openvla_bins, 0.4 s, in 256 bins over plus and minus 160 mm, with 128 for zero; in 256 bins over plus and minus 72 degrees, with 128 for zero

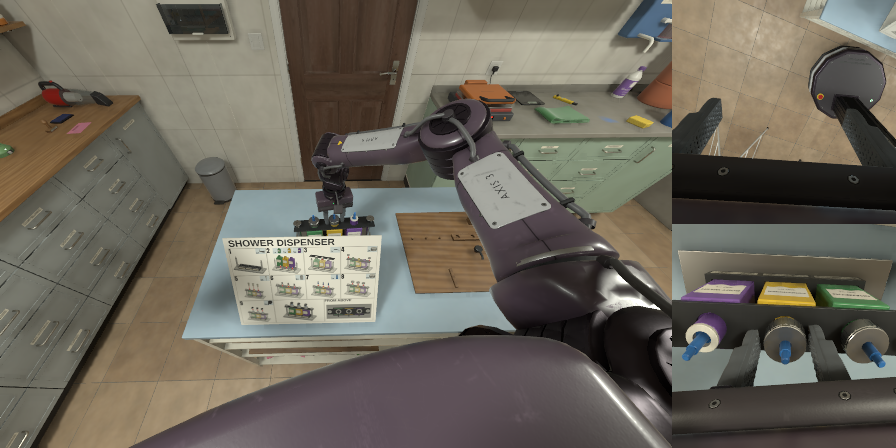R -6 -18 776, 0 62 79, -98 17 -14, 43. L -542 151 255, 0 62 79, 95 -24 18, 110. Base. Head -17 52. Camera 753, 0 -61 -79

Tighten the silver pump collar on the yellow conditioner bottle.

128 128 128 128 75 61 100 128 128 128 128 128 128 255 128 128 128 128 128
